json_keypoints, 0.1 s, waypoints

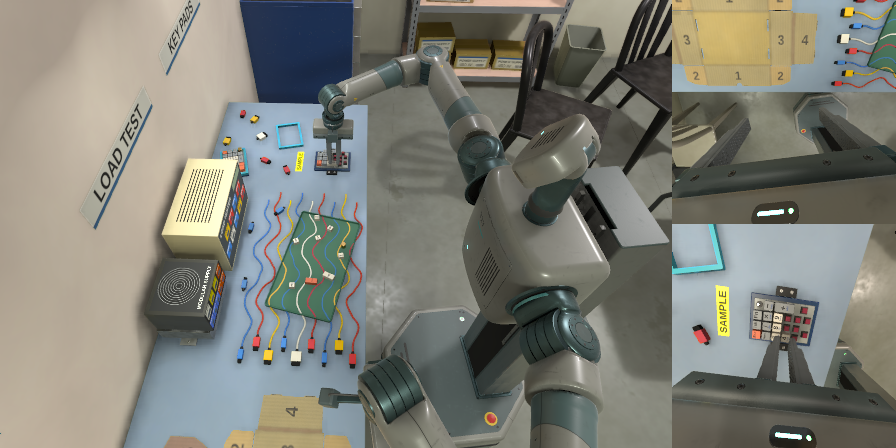R 428 -569 47, 0 0 -100, -99 16 0, 16. L 432 334 273, 0 0 -100, 0 -100 0, 128. Base. Camera 512 476 1119, -5 -58 -81, -100 10 -1
{"right": {"points": [428.3, -569.3, 166.9, 446.0, -571.8, 46.9, 410.8, -566.3, 46.9]}, "left": {"points": [432.4, 333.2, 392.8, 432.1, 259.5, 272.6, 431.9, 407.5, 273.0]}, "base": [0.0, 0.0, 0.000]}

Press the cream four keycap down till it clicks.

{"right": {"points": [434.1, -521.3, 179.8, 456.4, -526.4, 59.8, 411.6, -515.7, 59.9]}, "left": {"points": [429.4, 335.2, 393.3, 429.5, 261.3, 273.3, 429.3, 409.3, 273.4]}, "base": [0.5, 0.3, 0.000]}
